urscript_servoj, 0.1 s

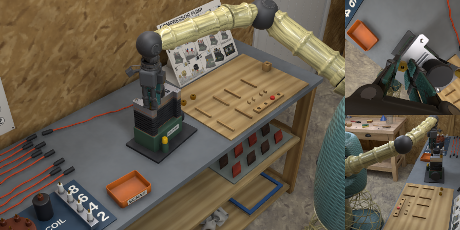R joints 114 13 80 79 -66 -91 -126, 782 116 242, 0 -1 -100, 18 -98 1, 22. Torso joints 503. Camera 92 1217 1197, 38 -69 -62, -88 -48 -1
servoj([1.9937, 0.2195, 1.3937, 1.3759, -1.1574, -1.5812, -2.2046])
rq_move(206)
set_torso([0.503])

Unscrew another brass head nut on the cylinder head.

servoj([1.9643, 0.2255, 1.4336, 1.3797, -1.1931, -1.6031, -2.5497])
rq_move(255)
set_torso([0.504])
